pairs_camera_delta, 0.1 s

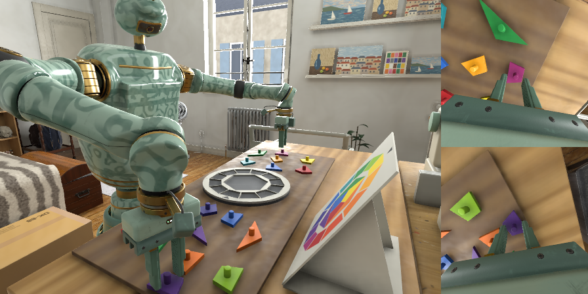R -87 204 428, 0 97 26, -73 18 -66, 32. L 265 -15 1131, 1 97 26, 46 -23 86, 32. Base. Camera 1143, -1 -96 -26

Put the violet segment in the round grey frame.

R: position x=-1 y=+1 z=+1 | base forward=+0 left=+0 turn_left=+0.0
